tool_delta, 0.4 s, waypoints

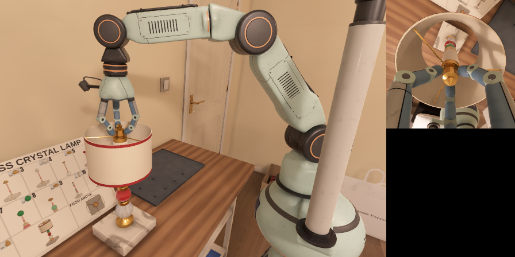R -197 227 562, 0 100 0, 57 0 82, 29, tips 0 -23 146, 19 11 146, -20 11 147. Base. Camera 612, 2 35 93, 100 -7 0

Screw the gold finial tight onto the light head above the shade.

R500500499500500400502t500500500i502501500m498501500 B500500500
